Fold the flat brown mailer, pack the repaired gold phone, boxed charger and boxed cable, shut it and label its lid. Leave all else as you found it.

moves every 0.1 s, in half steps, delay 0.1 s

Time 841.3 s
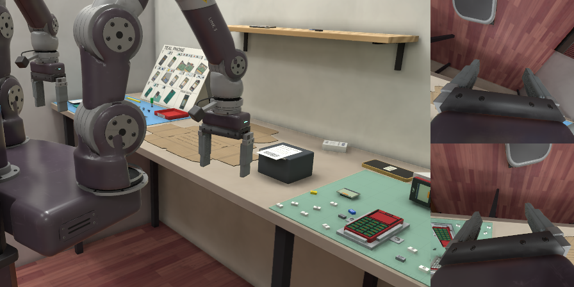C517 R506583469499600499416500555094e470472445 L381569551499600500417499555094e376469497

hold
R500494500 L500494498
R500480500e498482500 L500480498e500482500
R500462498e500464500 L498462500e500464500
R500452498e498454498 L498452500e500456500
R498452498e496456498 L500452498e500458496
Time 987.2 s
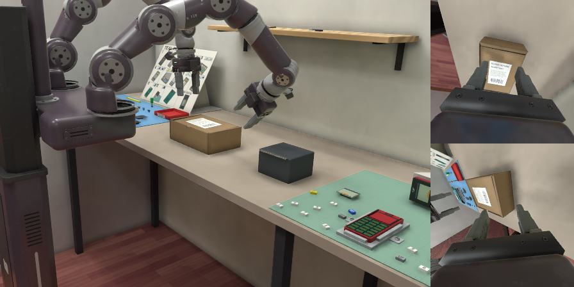C517 R522579576454570555545571446060e499492533 L476573633507599491577500564060e421475613

done
